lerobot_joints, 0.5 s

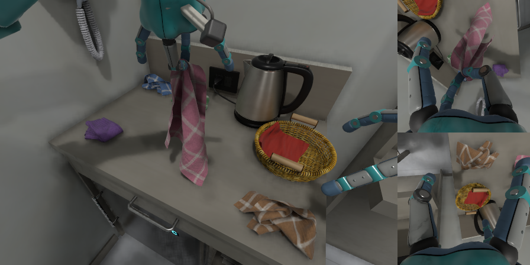R joints 26 40 -42 133 36 -101 37, 361 -188 333, 33 9 -94, 82 48 33, 124, tips 0 -69 124, 96 0 109, 0 68 124, -95 0 109. L joints 50 26 -44 113 35 -109 67, 463 111 411, 43 0 -90, -90 -1 -43, 0, tips 0 7 120, 76 0 122, 0 -6 119, -75 0 121. Torso joints 561. Base. Head 13 41. Camera 158 18 532, 73 16 -66, 22 -98 0
{"right_j1.pos": 26.4, "right_j2.pos": 40.2, "right_j3.pos": -41.7, "right_j4.pos": 132.7, "right_j5.pos": 36.4, "right_j6.pos": -100.9, "right_j7.pos": 36.6, "right_grip.pos": 98, "right_thumb_x.pos": 0.0, "right_thumb_y.pos": -68.6, "right_thumb_z.pos": 124.1, "right_index_x.pos": 95.6, "right_index_y.pos": 0.0, "right_index_z.pos": 108.9, "right_middle_x.pos": 0.0, "right_middle_y.pos": 68.3, "right_middle_z.pos": 123.9, "right_ring_x.pos": -95.5, "right_ring_y.pos": 0.0, "right_ring_z.pos": 109.0, "left_j1.pos": 49.8, "left_j2.pos": 25.8, "left_j3.pos": -44.2, "left_j4.pos": 113.4, "left_j5.pos": 35.4, "left_j6.pos": -109.3, "left_j7.pos": 67.2, "left_grip.pos": 0, "left_thumb_x.pos": 0.0, "left_thumb_y.pos": 6.6, "left_thumb_z.pos": 119.8, "left_index_x.pos": 75.7, "left_index_y.pos": 0.0, "left_index_z.pos": 122.0, "left_middle_x.pos": 0.0, "left_middle_y.pos": -5.9, "left_middle_z.pos": 119.5, "left_ring_x.pos": -75.4, "left_ring_y.pos": 0.0, "left_ring_z.pos": 121.4, "t1.pos": 560.7, "forward.pos": 0.0, "left.pos": 0.0, "turn_left.pos": 0.0, "pan.pos": 12.5, "tilt.pos": 41.3}

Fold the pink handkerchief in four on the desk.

{"right_j1.pos": 21.8, "right_j2.pos": 38.3, "right_j3.pos": -36.4, "right_j4.pos": 129.7, "right_j5.pos": 41.2, "right_j6.pos": -92.5, "right_j7.pos": 37.8, "right_grip.pos": 70, "right_thumb_x.pos": 0.0, "right_thumb_y.pos": -53.1, "right_thumb_z.pos": 123.5, "right_index_x.pos": 96.1, "right_index_y.pos": 0.0, "right_index_z.pos": 108.5, "right_middle_x.pos": 0.0, "right_middle_y.pos": 46.6, "right_middle_z.pos": 123.3, "right_ring_x.pos": -95.8, "right_ring_y.pos": 0.0, "right_ring_z.pos": 109.0, "left_j1.pos": 54.2, "left_j2.pos": 31.7, "left_j3.pos": -50.0, "left_j4.pos": 116.1, "left_j5.pos": 40.8, "left_j6.pos": -103.7, "left_j7.pos": 65.6, "left_grip.pos": 0, "left_thumb_x.pos": 0.0, "left_thumb_y.pos": -3.1, "left_thumb_z.pos": 113.7, "left_index_x.pos": 76.0, "left_index_y.pos": 0.0, "left_index_z.pos": 121.9, "left_middle_x.pos": 0.0, "left_middle_y.pos": 9.7, "left_middle_z.pos": 109.4, "left_ring_x.pos": -75.2, "left_ring_y.pos": 0.0, "left_ring_z.pos": 121.5, "t1.pos": 560.2, "forward.pos": -0.1, "left.pos": 0.0, "turn_left.pos": 0.0, "pan.pos": 12.6, "tilt.pos": 41.4}
